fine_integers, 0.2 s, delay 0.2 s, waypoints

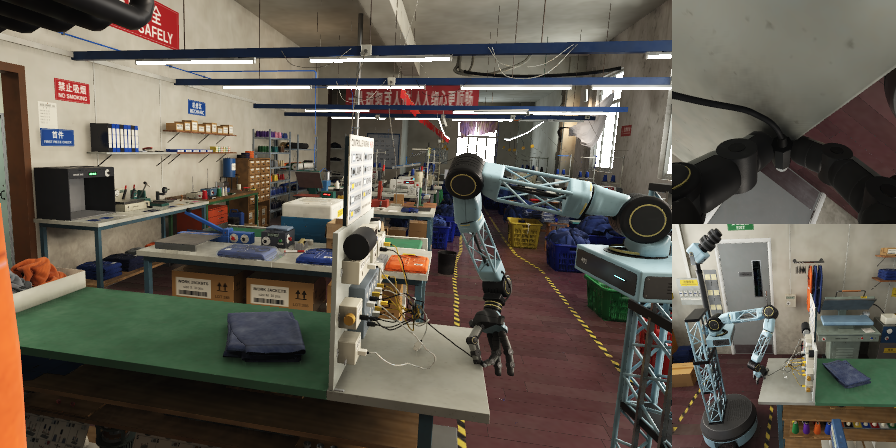R 436 -134 15, 27 55 -79, -87 -21 -45, 9, tips 0 -19 175, 30 97 175, 0 14 176, -30 97 175. Base. Camera 876 1412 702, 4 -99 -15, -100 -5 3
43641,-13422,1488,-20392,14100,1251,922,0,-1876,17529,3034,9676,17518,0,1376,17554,-3034,9656,17501,0,0,0

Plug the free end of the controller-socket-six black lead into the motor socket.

42994,-13491,2719,-20424,14146,1213,0,0,401,16495,3034,9516,17567,0,-1430,16153,-3034,9481,17588,-28,0,-1
